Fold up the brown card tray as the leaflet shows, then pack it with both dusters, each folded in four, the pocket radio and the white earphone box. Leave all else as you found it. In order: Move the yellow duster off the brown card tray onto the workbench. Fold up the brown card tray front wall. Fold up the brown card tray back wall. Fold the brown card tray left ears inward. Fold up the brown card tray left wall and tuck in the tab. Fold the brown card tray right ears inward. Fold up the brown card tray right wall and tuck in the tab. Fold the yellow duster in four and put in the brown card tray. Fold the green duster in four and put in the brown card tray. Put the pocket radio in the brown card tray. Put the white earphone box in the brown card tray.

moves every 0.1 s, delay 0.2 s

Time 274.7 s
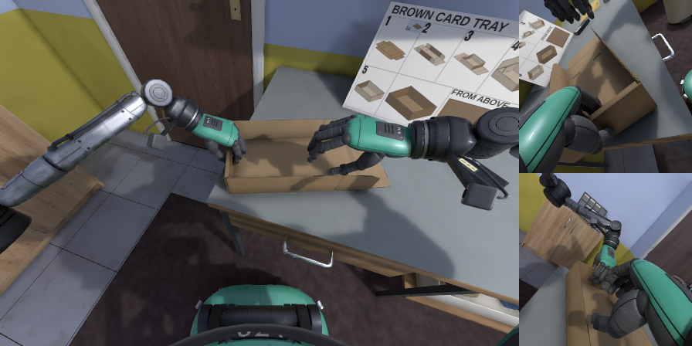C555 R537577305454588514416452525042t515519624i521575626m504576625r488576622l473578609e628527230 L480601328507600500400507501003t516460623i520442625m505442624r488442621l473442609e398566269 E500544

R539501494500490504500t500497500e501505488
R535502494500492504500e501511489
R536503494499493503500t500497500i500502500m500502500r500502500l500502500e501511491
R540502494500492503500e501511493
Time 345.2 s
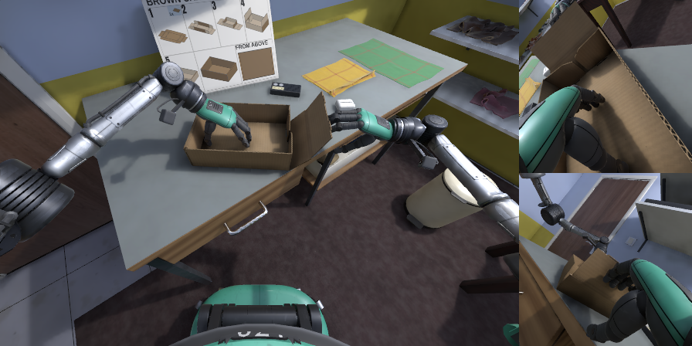C555 R549593338424565509436424508070t515504624i521590626m504588626r487590622l472591609e605575255 L476606348503600500400503503096t516510622i521394624m504394625r487393621l472396602e411564280 E500544

R482490506500498501500t501514500i500492500r500498500l500498501
R482491505500498501500t500495500i500501500m500503501
R483492505t499491500i500502500m500504501r500498500l500498501e496497508
R485495504500499500500t499490500i500504500m500505501e498497507
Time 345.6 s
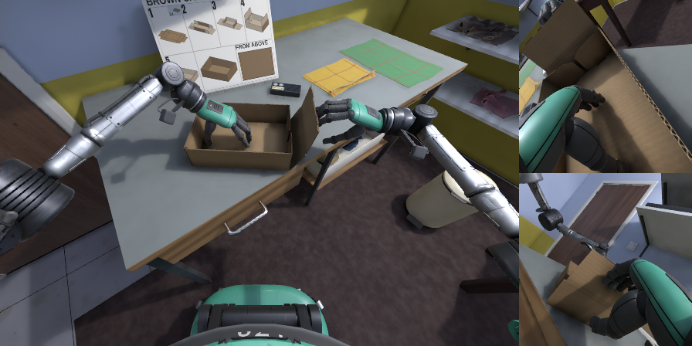C555 R541588341423563507437423505048t516519625i521582626m504582624r487588622l472590609e602575259 L476606348503600500400503503096t516510622i521394624m504393625r487393621l472396602e411564280 E500544

R487496503500499500500r500499500l499500500
R490498502i500503500l500500499 Lm499503501
R493498502
hold
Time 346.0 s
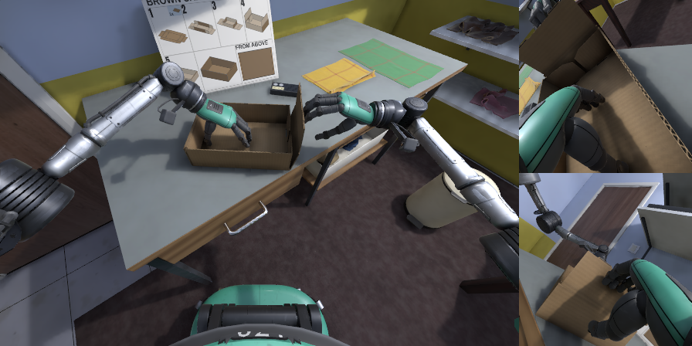C555 R535586342422563505437422504062t515508625i521585626m504587626r487586622l472588610e601574261 L476606348503600500400503503096t516510622i521394624m504393625r487393621l472396602e411564280 E500544

Ri500503499m500499500l500501499
Lm500503501
Rl500501499
Rl499501500
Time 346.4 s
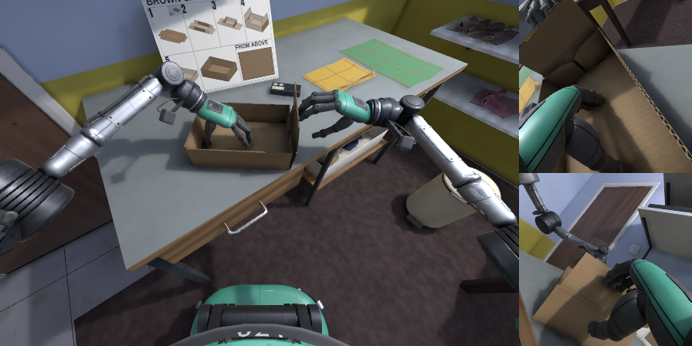C555 R534585342422563505437422504063t515508625i521586625m504586626r487586622l474584611e601575261 L476606348503600500400503503096t516510622i521394624m504393625r487393621l472396602e411564280 E500544

hold
Rl499502499
Rl499503499
hold
Ri501501501l499505498
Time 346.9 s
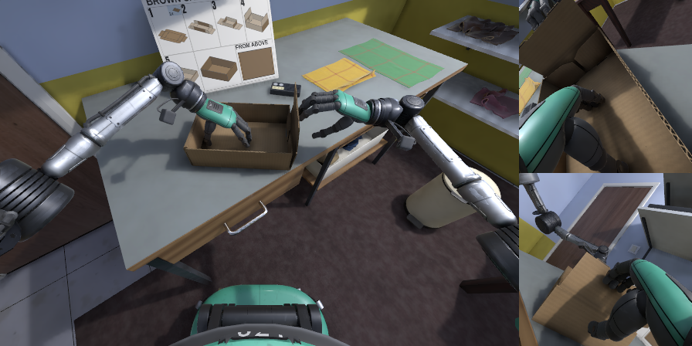C555 R534585342422563505437422504063t515508625i521586625m504586626r487586622l473583611e601575261 L476606348503600500400503503096t516510622i521394624m504393625r487393621l472396602e411564280 E500544

hold
hold
Ri500501500
Rl500501499
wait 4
Ri500500499
hold
hold
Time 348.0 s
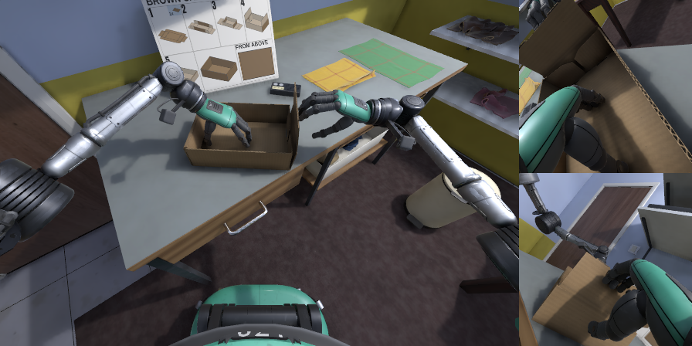C555 R534585342422563505437422504063t515508625i521587626m504586626r487586622l474582611e601575261 L476606348503600500400503503096t516510622i521394624m504393625r487393621l472396602e411564280 E500544

hold
Ri499500501 Lm500504502
hold
Lt502498500
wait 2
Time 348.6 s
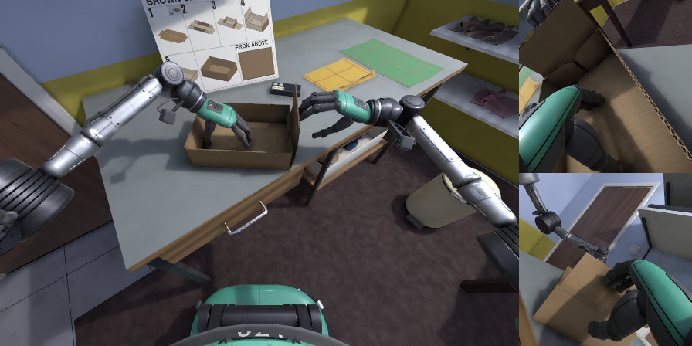C555 R534585342422563505437422504063t515508625i521586626m504586626r487586622l474582611e601575261 L476606348503600500400503503096t516510622i521394624m504394626r487393621l472396602e411564280 E500544

Lm500504501
Ri500501500
Lm500504500
R499502501i501501500
R497502501
R494502501500500499500i501500500
R491502501500499498500
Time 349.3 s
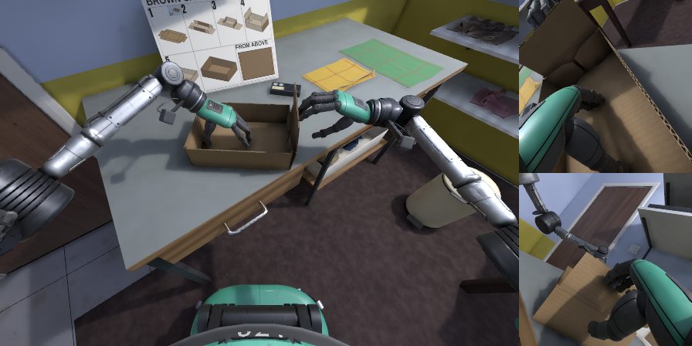C555 R534585342422563505437422504063t515508625i521586626m504586626r487586622l474582611e600575261 L476606348503600500400503503096t516510622i521394624m504394625r487393621l472396602e411564280 E500544

R488502501500500497500t500501500r500499500l498506498
R486502501499500496500t500506500i500498500m500498500
R485503501499500495500t501512499i499495500m500496499r500498500l498504498
R484504501500500493500t501519498i499490500m500494499l499503498
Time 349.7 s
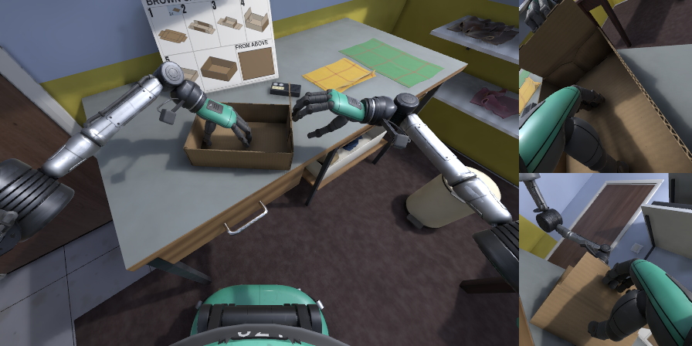C555 R530585342425566505434425504061t515509625i522586626m504586626r487586622l474583611e600575262 L476606348503600500400503503096t516510622i521394624m504394625r487393621l472396602e411564280 E500544

R485505501500500491500t500497500i500499500m500499500r500498500l499502499
R487507501499500490500l499503499
R488507502499500490500t499489501i501502500m500501501r500498500l499503499 Lm500504502
R489507501500500489500
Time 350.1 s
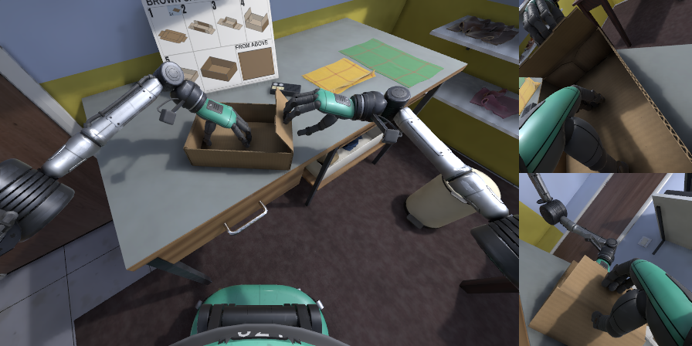C555 R524587343432574504427432505051t515515624i521581625m504582625r487584622l474582611e599573265 L476606348503600500400503503096t516510622i521394624m504394625r487393621l472396602e411564280 E500544

R490507501500500488500 Lt501498501
R492507501499500488500
R494507501499500489500
R495508501499500489500m499503501
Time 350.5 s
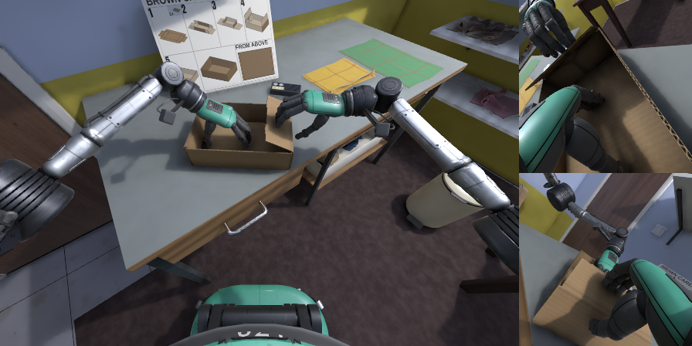C555 R521589343445583503417445505055t515511625i521582626m504580625r487583622l474582611e599570268 L476606348503600500400503503096t516510622i521394624m504394626r487393621l472396602e411564280 E500544

R495509501499500489500t500501500i500499500l499502498e502489507
R495508501499500489500 Lm501503500
R497509501500500489500t500503500m500499500r500499500l499503498
R498508501500500491500t500501500l499501499 Lm501502500
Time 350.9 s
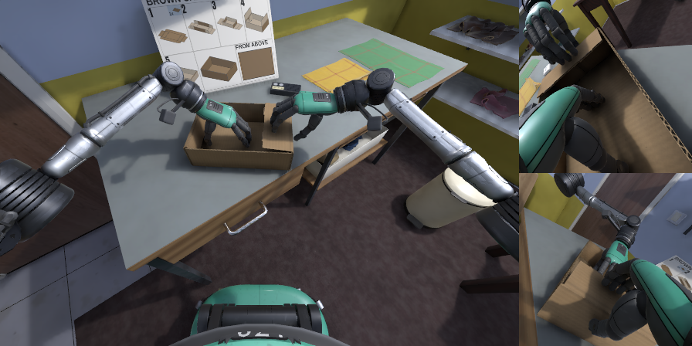C555 R520592343458591502409458506055t515512625i521582626m503583626r487583622l473583610e599566271 L477606348503600500400503503096t516510622i521394624m504394626r487393621l472396602e411564280 E500544

R498508501500500493500
R498506501499500495500m501498500
R499505500499500496500
hold
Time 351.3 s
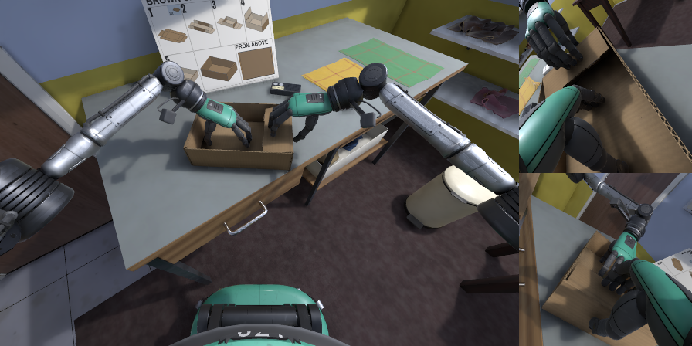C555 R520594343468595502406468506053t515513625i521581626m504582625r487582622l472584609e599564272 L476606348502600500400502503096t516510622i521394624m504394625r487393621l472396602e411564280 E500544

hold
R500502501500500500500 Lm500503501
Rm500498500
hold
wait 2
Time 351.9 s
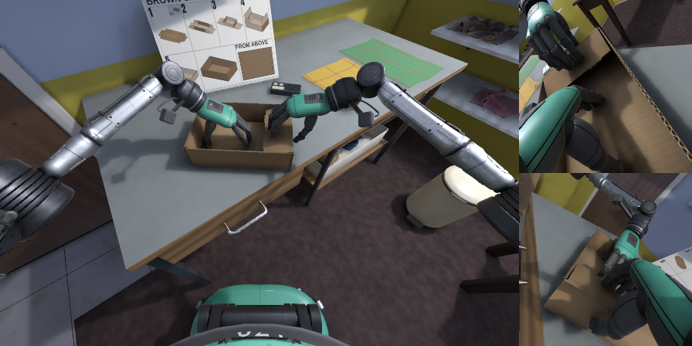C555 R520594343469595502405469506053t515513625i521581626m504582625r487582622l472584609e599564273 L476606348502600500400502503096t516510622i521394624m504394625r487393621l472396602e411564280 E500544

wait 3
Lm500502502
hold
hold
Rm500498500
hold
Lm500502500
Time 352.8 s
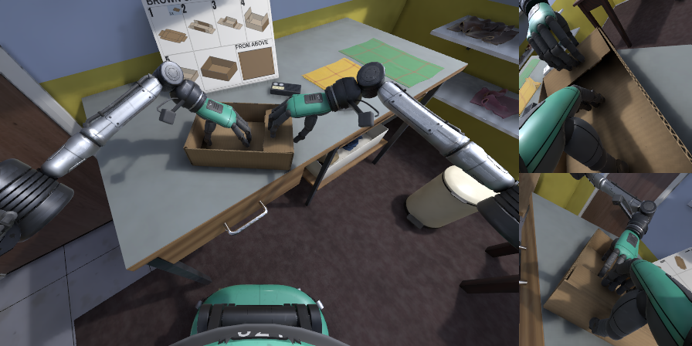C555 R520594343469595502405469506053t515513625i521581626m504581625r487582622l472584609e599564273 L476606348503600500400503503096t516509622i521394624m504394626r487393621l472396602e411564280 E500544

hold
Rm499498499
hold
hold
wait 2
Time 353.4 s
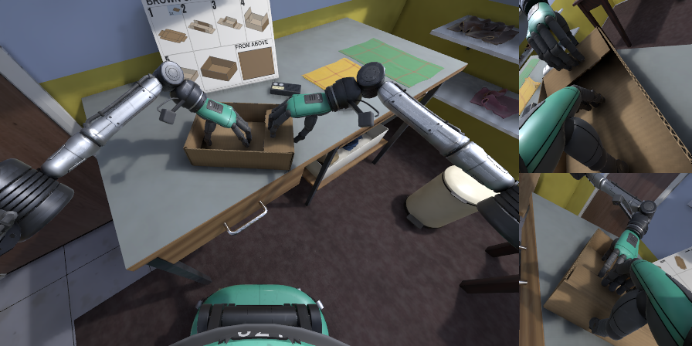C555 R520594343469595502405469506053t515513625i521581626m504580625r487582622l472584609e599564273 L476606348503600500400503503096t516510622i521394624m504394625r487393621l472396602e411564280 E500544

Rm500499501
hold
Lt500499500
hold
Rm501500500
